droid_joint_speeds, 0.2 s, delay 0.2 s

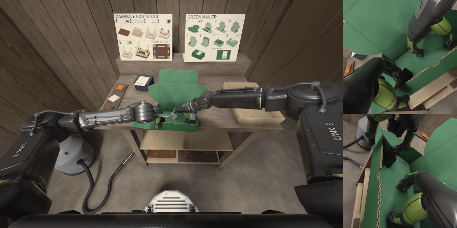R joints 93 31 -118 90 93 -26 -1, 521 -57 878, 1 0 -100, 51 86 1, 54, tips 15 13 125, 24 82 125, 7 82 126, -10 41 66, -21 39 60. L joints 71 34 -86 115 36 -80 77, 473 68 913, 1 0 -100, -99 12 -1, 41, tips 15 -19 124, 23 -75 125, 6 -74 125, -10 -40 66, -21 -39 59. Torso joints 443. Base. Head 0 49. Camera 100 0 1409, 66 0 -75, 0 -100 0

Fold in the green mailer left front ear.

[0.00, 0.00, 0.00, 0.00, -0.01, 0.00, 0.01, 0.44, -0.003, -0.005, -0.001, 0.000, 0.000, 0.000, 0.000, 0.000, 0.000, 0.000, 0.000, 0.000, 0.000, 0.000, 0.000, -0.01, -0.09, 0.00, -0.02, -0.02, -0.05, 0.04, 1.00, 0.012, -0.129, -0.051, -0.008, 0.063, -0.018, 0.000, 0.062, -0.026, 0.000, 0.000, -0.005, 0.002, 0.000, -0.007, 0.000, 0.000, 0.000, 0.00, 0.00, 0.00]
